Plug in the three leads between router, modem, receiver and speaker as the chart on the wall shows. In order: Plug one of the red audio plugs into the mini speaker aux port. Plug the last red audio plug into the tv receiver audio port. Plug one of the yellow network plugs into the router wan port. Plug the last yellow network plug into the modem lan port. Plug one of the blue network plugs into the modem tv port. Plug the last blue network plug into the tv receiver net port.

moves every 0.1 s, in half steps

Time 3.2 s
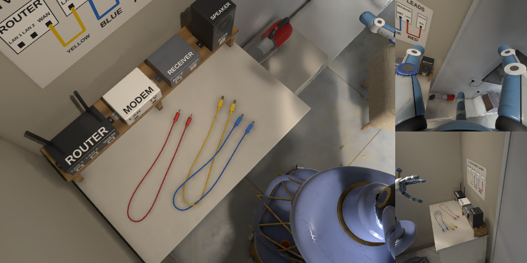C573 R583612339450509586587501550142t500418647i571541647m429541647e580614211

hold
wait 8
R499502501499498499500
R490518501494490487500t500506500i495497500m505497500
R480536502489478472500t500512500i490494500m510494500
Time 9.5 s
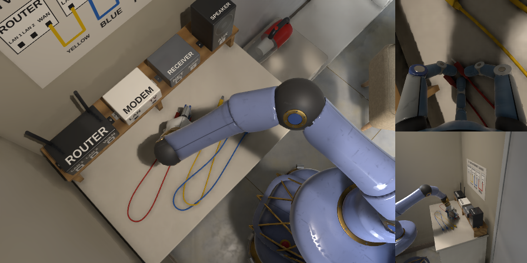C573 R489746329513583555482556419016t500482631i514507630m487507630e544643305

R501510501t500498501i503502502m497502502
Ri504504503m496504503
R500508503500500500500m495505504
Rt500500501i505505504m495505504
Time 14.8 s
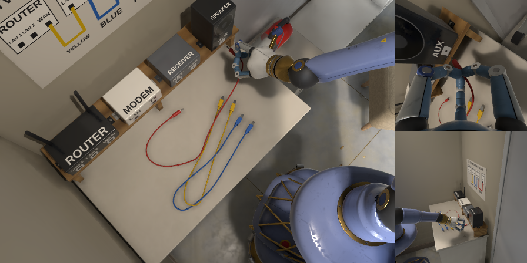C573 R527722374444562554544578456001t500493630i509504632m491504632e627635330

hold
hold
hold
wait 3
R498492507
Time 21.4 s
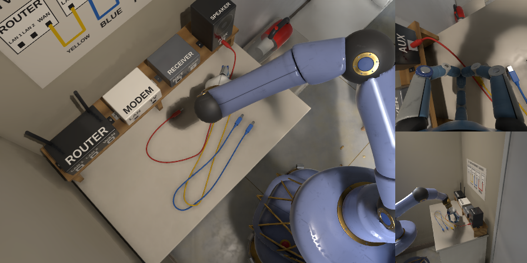C573 R519727353522578558498560420003t500490632i508505632m493505633e570635323

R400494442511522501500e395550457
R398504443512520505500e401556452
R398516446511516509500e407562449
R401528449511512512500e417564446
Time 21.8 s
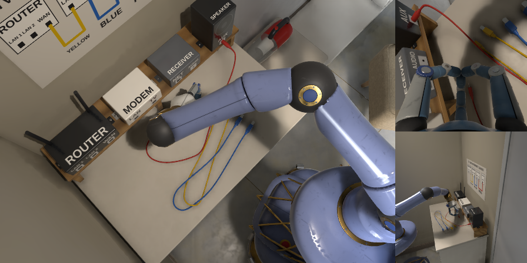C573 R495727339532574560482566427003t500491633i508505633m492504632e549646313

R408542454509508513500e428568446
R417552461506506513500
R435552475503502513500
R454544485502500511500
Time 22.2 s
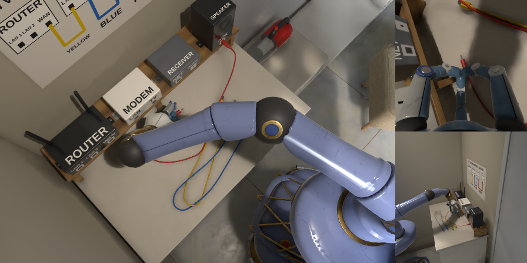C573 R480735331530574561473568431003t500491633i508505633m492504632e535661302

R475524493
R490508498501498504500
hold
R501500501
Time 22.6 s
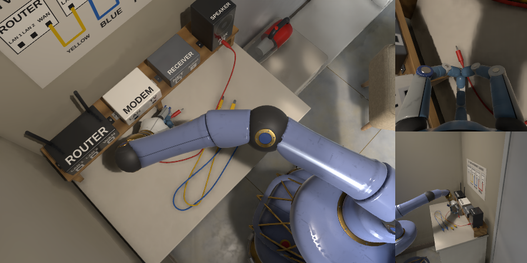C573 R475740330527574561471567432003t500491633i508505633m492504632e533664300

R501502504
R503512516
R508522527
R507530529
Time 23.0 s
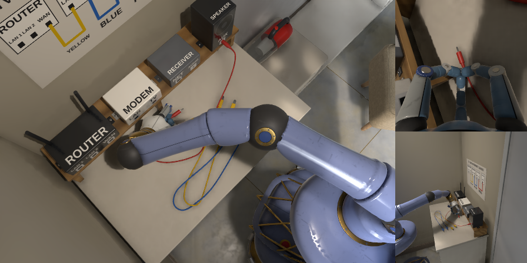C573 R476742333527574562471567432003t500491633i508505633m492504632e534665301

R506528519
R511518501
R519508486i500501500
R524506479m501502501
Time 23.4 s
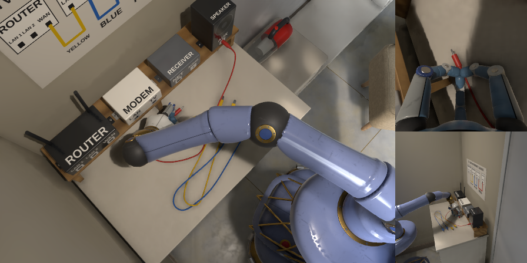C573 R478745334526574562470567432002t500490633i507502632m491502632e535665303

R526506475i502503501m501503501e512486513
R526506475i502504502m501504501e511490512
R526506475e509490510
R526506475i503505503m502505501
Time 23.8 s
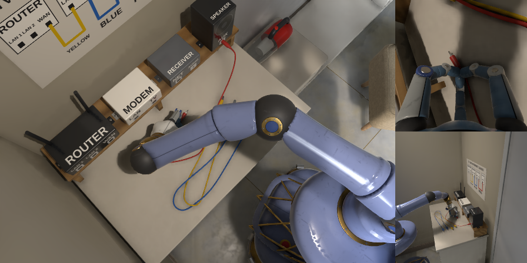C573 R482745330526574562470567432002t500490633i507502631m491502632e537662305

R523504477
R515498484i503505503
R506490489499502499500t500498500i505507503m499506501
R499476490493510504500t500492500i511509502m493509500
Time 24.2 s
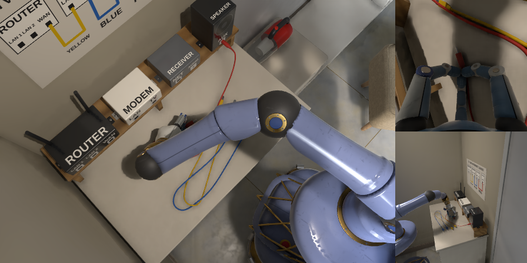C573 R486745325526575561470567432005t500490633i509506633m492507633e538659306

R495464488485520508500t500488500i513508500m488507500
R495460488483524507500i508503499m490503500
R495464488485522508500i503500499m494500500
R499476493491514505500
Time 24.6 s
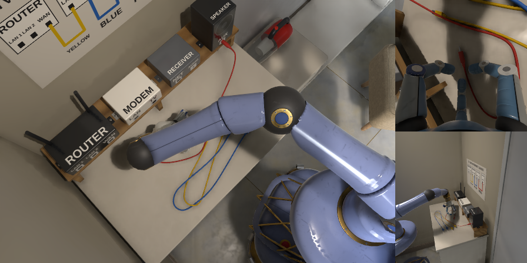C573 R485738323530581550458558430028t500479633i520513633m482512633e540655307

hold
hold
hold
R505512512500514500500t500503500i497498500m503498500
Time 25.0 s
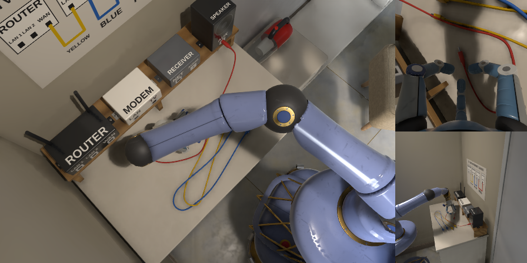C573 R485736322530583547454556431029t500478633i520512633m481512633e540655307

R511526525500530500500t500502499i497498498m503498498
R514534528500540500500t500505497i494496496m506496496
R514534525500542500500t500501499i498499499m501499499e490552504
R510534518500530500500t500503499i496497498m504498498
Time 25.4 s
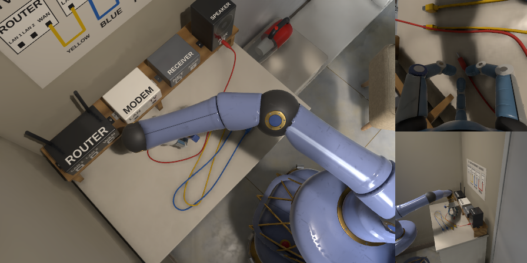C573 R488742327541583537438556445019t500482631i515509631m485509630e538663307

R506530510500514500500t500499502i502501502m498501502
R503518503t500501500i498499500m502499500
R501510501t500498501i502502502m498502502
R501510501500500500500i503503503m497502503
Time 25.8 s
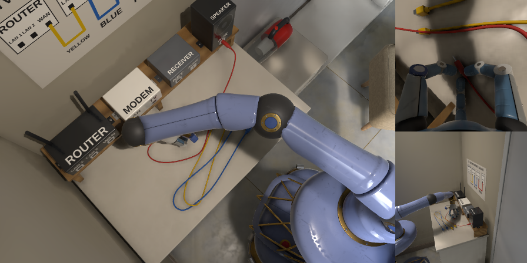C573 R488746328543583534434555449017t500482632i514507630m486507630e538667308

Rt500499501m497503503
R503508503i504505503m496504503
Ri504505503m496504503
Ri504506504m496504504
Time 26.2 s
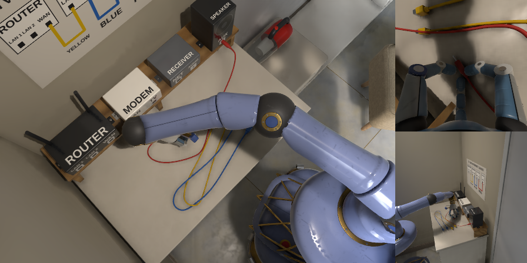C573 R488746328543584534434555449019t500481633i515507631m485508631e538666308

Ri504506504m495505504
R501510501
Ri505506503
R501512501t500505500i499501502m501500502
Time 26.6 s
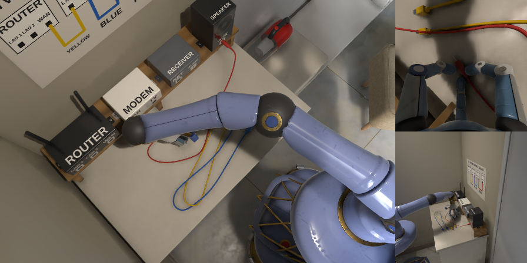C573 R488746328543584534434555449020t500481633i515508632m485508632e538666308

Rt500502499i499500500m501500500
Rt500504497i494498497m505498497
Rt500507496i490496494m510496494
R503510503t500507496i489496494m511496494
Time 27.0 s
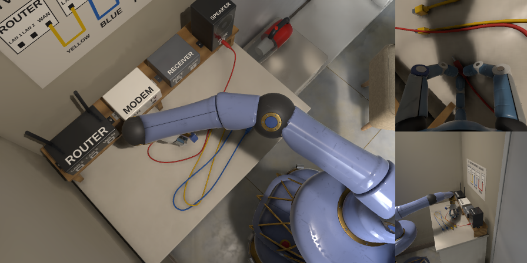C573 R488746328543584534434555449010t500486630i512505630m488505630e538667308

Rt500504499i493498497m507498497
Ri492498497m508498496
Ri492499496m508498495
Rt500499502i496501499m505500497
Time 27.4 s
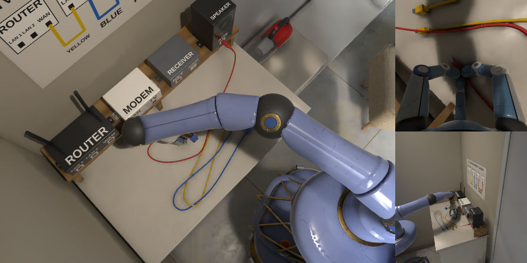C573 R488746328543584534434555449007t500489628i511503629m489504630e538667308

hold
hold
R503506503
R503504503
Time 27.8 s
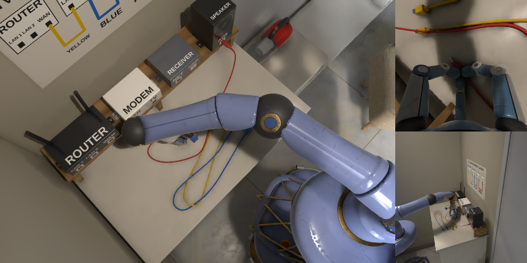C573 R488746328543583534434555449007t500489629i511504630m489504630e538667308

R503498503
R501490501i495500497m506499496
R501478501t500502501i493498496m508498495
R500468500t500504500i492497496m509497495
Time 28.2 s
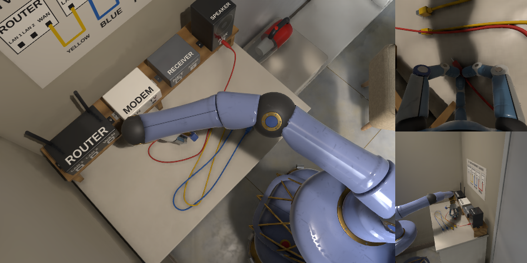C573 R488744329544583534434555449007t500488630i510505630m490504630e538665308

R500472500t500505498i492496495
R500482500t500506496i491496495m508496495
R500492500t500505497i491496495m509496495
R500496500
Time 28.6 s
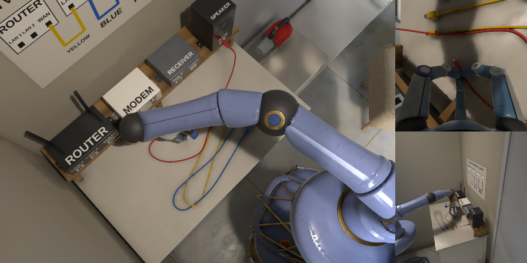C573 R488740329544583534434555449003t500492629i509504631m491504631e539663308

Ri491496494
Rt500504498i490495493
R501496501m510496493
R505478503501492501500
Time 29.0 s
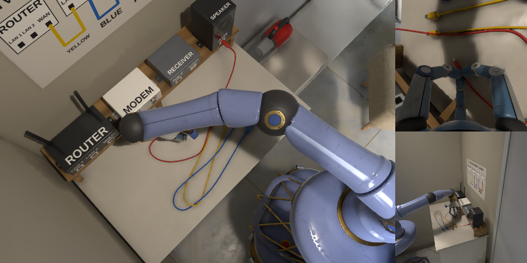C573 R488739329543583534435555448002t500493629i509504632m491504631e539663308

R511462506502478506500
R519460510502458511500e557426540
R523470511503440516500e577418547
R525476513506432516500e585418542
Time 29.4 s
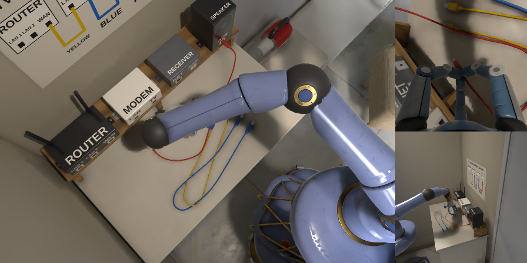C573 R491732331525585546447553433002t500493629i509504632m491504631e550648315

R526480511506428516500e586426533
R526484511508428515500e590432529
R528486513509428513500e591442524
R528486513512428513500e592448520
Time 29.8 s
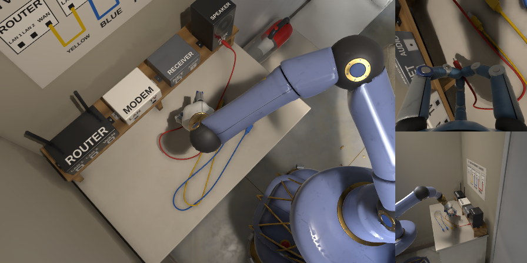C573 R495729334488582556482554418002t500493629i509504632m491503631e568634321

R529486514513430512500e595456517
R533486519519430510500e593466514
R534486523524432508500e594478515
R538484528532438506500e590490517
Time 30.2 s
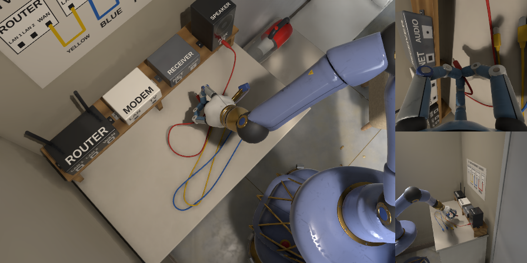C573 R502725339452571551523567429002t500493629i509504632m491503631e587626324

R542482535541446504500
R537482547549466501500
R526484557549484501500
R503490554534496502500
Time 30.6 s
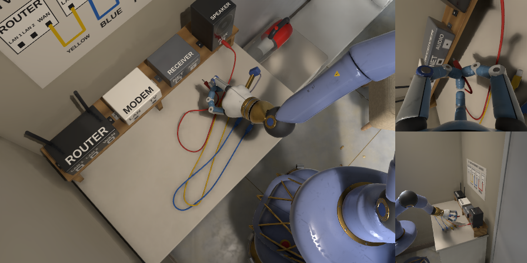C573 R508721348439553559536585461002t500493629i509504632m491503631e598627327

R486496547515502502500
R486500529
hold
hold
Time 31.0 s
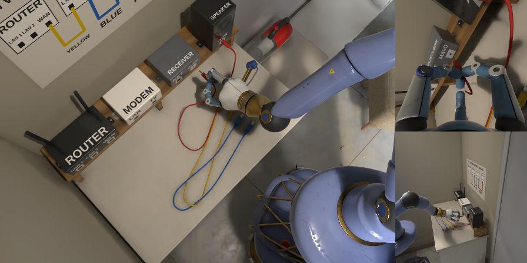C573 R506721353439550562534587464002t500493629i509504632m491503631e597629328

hold
R495498507501498499500
R494496514
R492496515500496500500
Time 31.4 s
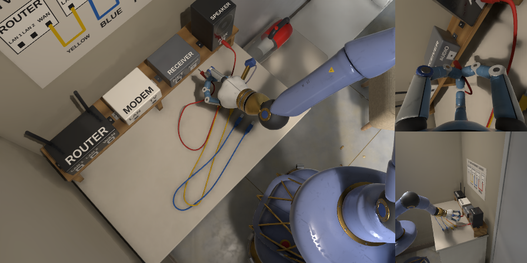C573 R505721355439550561535587465002t500493629i509504632m491504632e597629328

R492496515
R491500511500498500500
R488504505500498500500
R489508502
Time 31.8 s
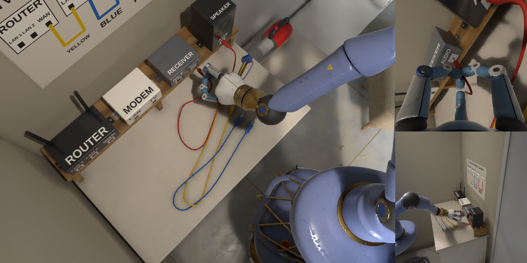C573 R503721357438550560536587465002t500493629i509504632m491504632e597630329

R491506502
R493502504
R494500505
R495498507
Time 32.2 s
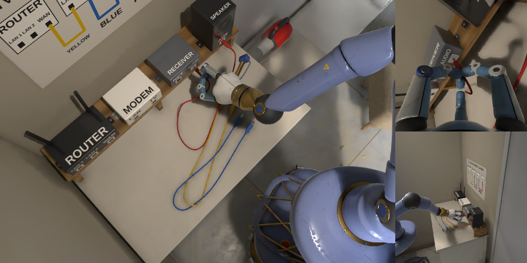C573 R501722358438550560536587465002t500493629i509504632m491504632e596631329

R495498507
R497498505
Re504504504
hold
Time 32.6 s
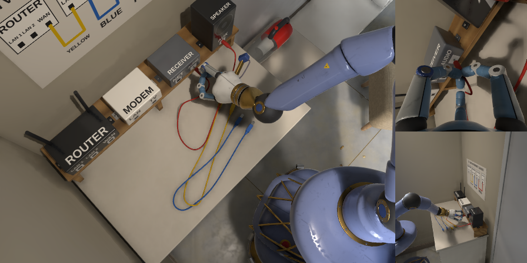C573 R501721358438550560536587465002t500493629i509504632m491504632e596631330

hold
R494498508
R488498513
R486500515
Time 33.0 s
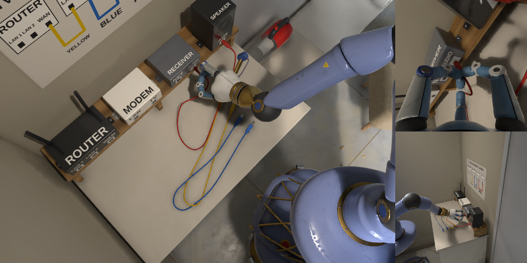C573 R500721359438550560536587465002t500493628i509504632m491504631e596631330

R486498518
R485498519
R485498519
R486502515
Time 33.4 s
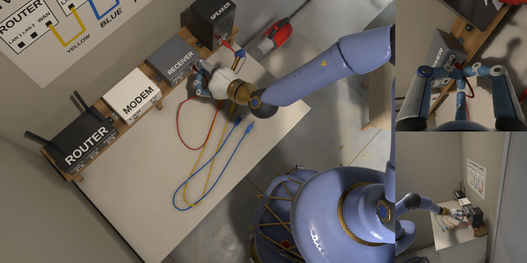C573 R499721361438550560536586465003t500494627i510506631m490506631e595632330

R490504509
hold
R494500508
R500500503
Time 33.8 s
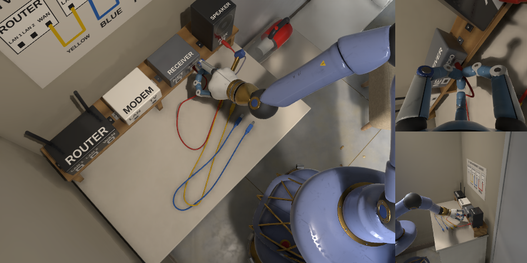C573 R499721361438550560536587465003t500494627i510505631m490506632e595632330

R507500496
R510502491
R512502489
R510500491
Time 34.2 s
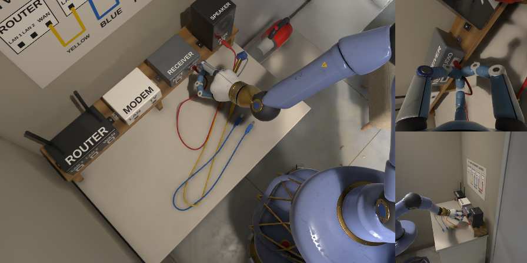C573 R500721359438550560536587465001t500493629i509503632m491503632e595632330

hold
Rt500504499i490496493m511496493
hold
R501500499
R497500503t500505498i489495492m511495492
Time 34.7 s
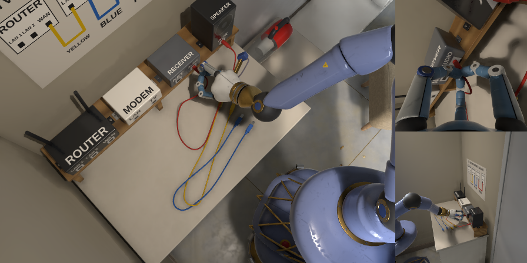C573 R500721359438550560536587465001t500493630i509503632m491503633e596631330

R494500505
R496500504t500501499i493497494m507497494
R499500501t500493502i501502498m499502498
R501500499t500488503i507505500m493505500
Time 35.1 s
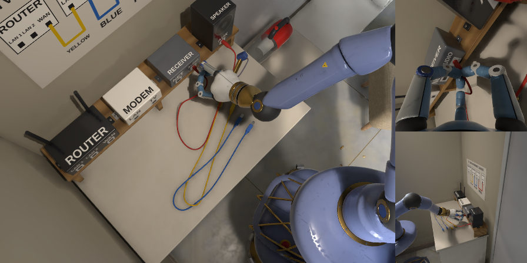C573 R500721359438550560536587465004t500490631i509504631m491504631e595631330

R507498493t500495503i503503501m498503501
R522490480t500494501i506504501m494504501
R533480468t500493500i507504500m493504500e525474486
R539474460i506504500e528468480
